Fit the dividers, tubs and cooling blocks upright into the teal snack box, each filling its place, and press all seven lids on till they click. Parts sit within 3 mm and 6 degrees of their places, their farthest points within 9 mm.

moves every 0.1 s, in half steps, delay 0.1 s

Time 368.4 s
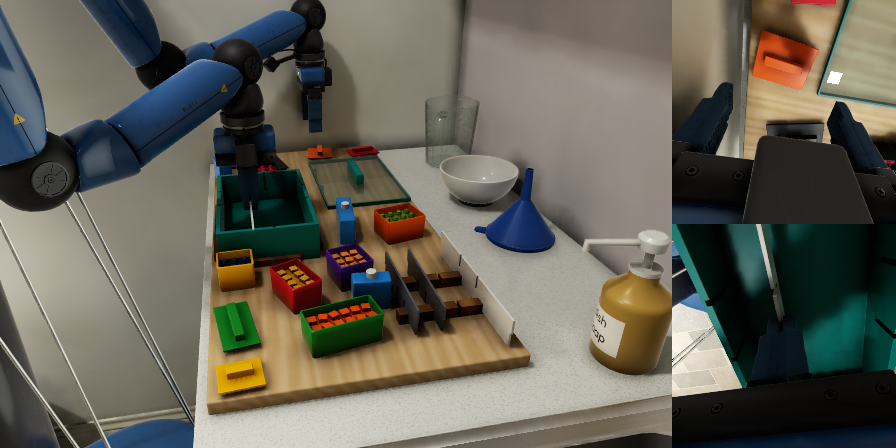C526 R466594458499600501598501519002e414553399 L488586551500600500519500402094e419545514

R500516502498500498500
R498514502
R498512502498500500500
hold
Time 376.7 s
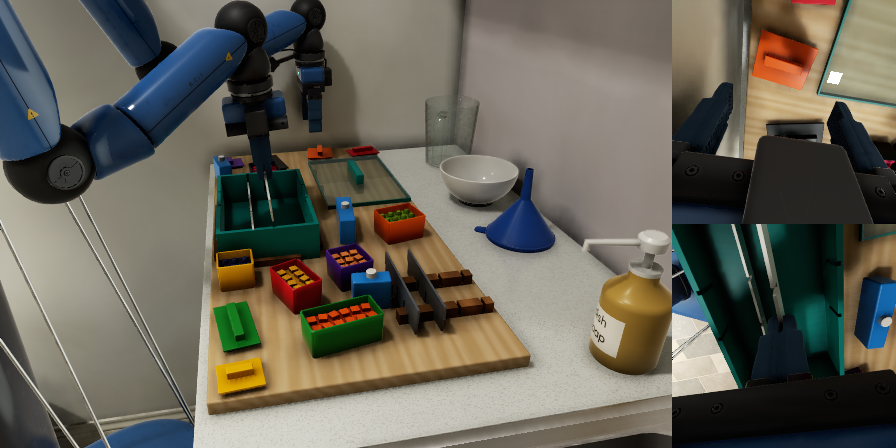C526 R473580459506600506598493519002e418552402 L488586551500600500519500402094e419545514

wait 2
R500502500500500502500
R500504500500500504500
R500506500500500504500
R500508500500500504500
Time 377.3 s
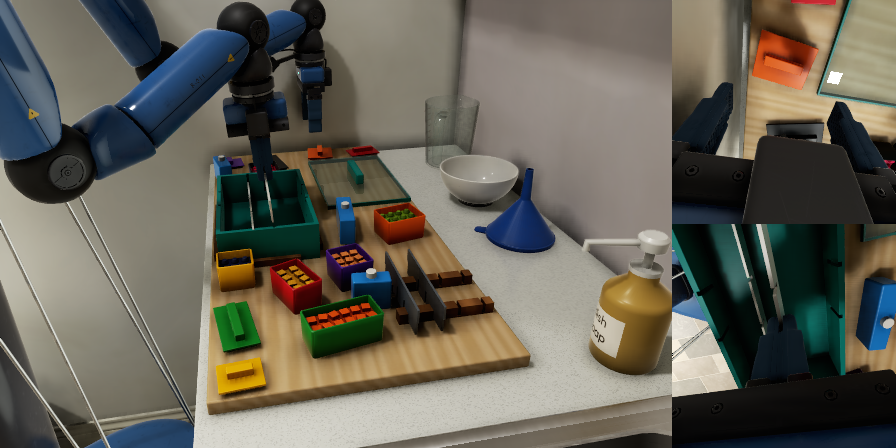C526 R473581459504600506598494519002e418552403 L488586551500600500519500402094e419545514

R500510500498500504500
R500508500498500504500
R500506498
R500504496498500502500
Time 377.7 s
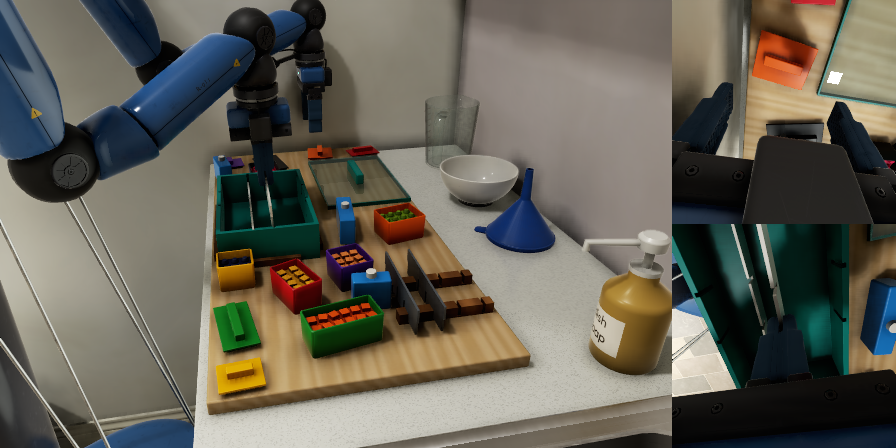C526 R473583459501600505598498519002e419552403 L488586551500600500519500402094e419545514

R500508498
R500510500496500502500
R500512500494500500500
R500512502494500500500
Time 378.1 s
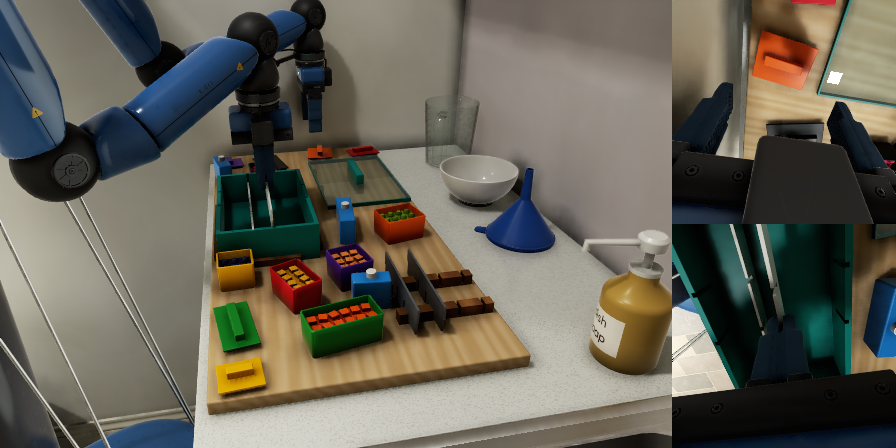C526 R473585459500600504598500519002e419552403 L488586551500600500519500402094e419545514

R500512502496500500500
R500512500
R500510500
R500508500
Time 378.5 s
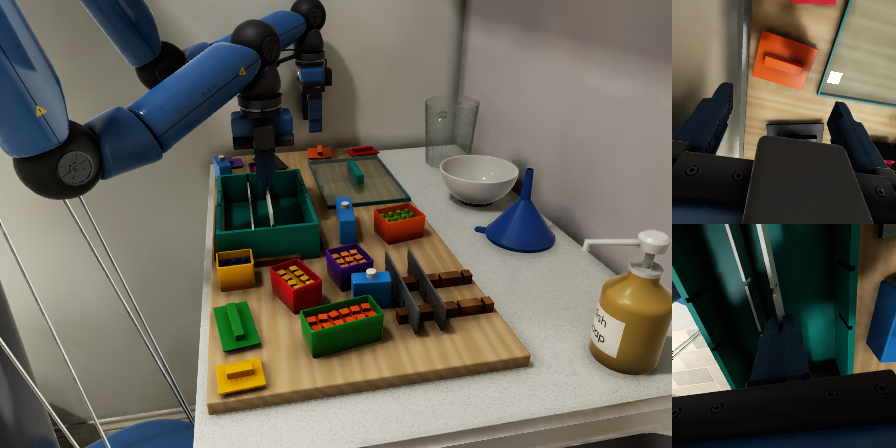C526 R473588459500600500598500519002e420552404 L488586551500600500519500402094e419545514

R500504500498500500500
R502502500
R504500502
R504500502
